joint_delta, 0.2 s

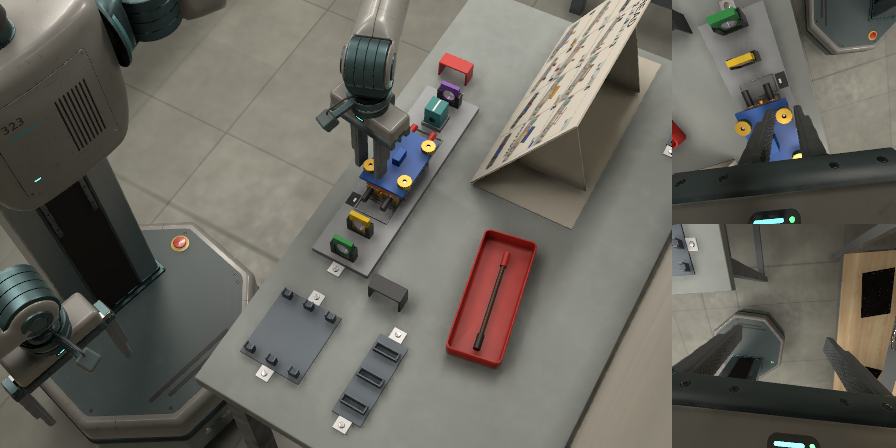R joints 97 50 -81 133 -77 97 -96, 436 -221 1024, 0 0 -100, 0 -100 0, 128. L joints 90 71 -86 129 92 -93 151, 448 364 952, 0 0 -100, -100 -4 0, 31. Torso joints 676. Base. Camera 1054 -260 2198, -39 34 -86, 72 69 -5

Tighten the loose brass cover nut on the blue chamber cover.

R498501499501497499500500 L496501502501498502153484 T502 B500500500
